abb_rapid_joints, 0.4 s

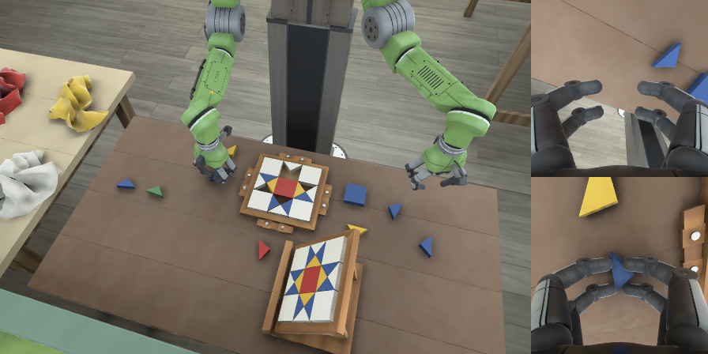R joints -6 -9 21 76 146 107 79, 429 -158 11, 0 0 -100, 28 96 0, 11, tips 19 -15 130, 18 11 130, -18 11 131, -18 -12 131. L joints 40 -27 58 60 144 112 -144, 351 421 79, 0 0 -100, 39 -92 0, 39, tips 18 27 131, 18 -28 131, -18 -28 130, -18 28 131. Torso joints 845. Base. Camera 950 181 914, -51 -18 -84, -27 96 -4
T_ROB_R: MoveAbsJ [-6.5,-8.6,21.2,75.6,145.8,107.1,78.8], vmax, fine, tool0;
T_ROB_R: g_MoveTo 10.8;
T_ROB_R: Set_thumb [18.9,-15.4,130.4];
T_ROB_R: Set_index [18.4,11.5,130.4];
T_ROB_R: Set_middle [-18.4,11.5,130.9];
T_ROB_R: Set_ring [-18.4,-12.3,131.2];
T_ROB_L: MoveAbsJ [39.7,-26.7,58.3,60.4,143.6,112.0,-143.5], vmax, fine, tool0;
T_ROB_L: g_MoveTo 39.3;
T_ROB_L: Set_thumb [18.4,27.5,130.8];
T_ROB_L: Set_index [18.4,-27.8,130.7];
T_ROB_L: Set_middle [-18.4,-27.9,130.4];
T_ROB_L: Set_ring [-18.4,28.1,130.6];
Set_torso [844.7];
Set_base [0.0,0.0,0.0];

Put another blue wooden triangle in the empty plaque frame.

T_ROB_R: MoveAbsJ [-7.0,-10.3,23.7,78.0,143.7,111.5,77.1], vmax, fine, tool0;
T_ROB_R: g_MoveTo 0.0;
T_ROB_R: Set_thumb [18.9,-10.2,127.6];
T_ROB_R: Set_index [18.4,1.5,124.8];
T_ROB_R: Set_middle [-18.4,1.6,124.4];
T_ROB_R: Set_ring [-18.4,-1.1,124.5];
T_ROB_L: MoveAbsJ [39.7,-26.8,58.3,60.5,143.6,112.0,-143.6], vmax, fine, tool0;
T_ROB_L: g_MoveTo 39.6;
T_ROB_L: Set_thumb [18.4,27.3,130.8];
T_ROB_L: Set_index [18.4,-27.5,130.8];
T_ROB_L: Set_middle [-18.4,-27.4,130.5];
T_ROB_L: Set_ring [-18.4,27.7,130.7];
Set_base [-0.1,-0.1,0.0];
